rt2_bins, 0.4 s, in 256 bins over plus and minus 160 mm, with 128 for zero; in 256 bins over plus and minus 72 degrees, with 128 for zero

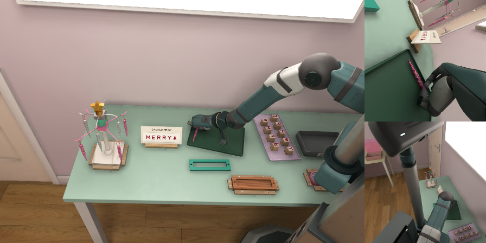R 21 684 7, 30 36 -88, -48 86 19, 1, tips 18 34 106, 18 57 108, 7 43 67. Base. Camera -655 247 872, 55 42 -72, 66 -75 6

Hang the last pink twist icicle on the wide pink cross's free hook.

0 136 115 128 111 125 128 255 128 128 128 128 128 128 128 128 128 128 128 128
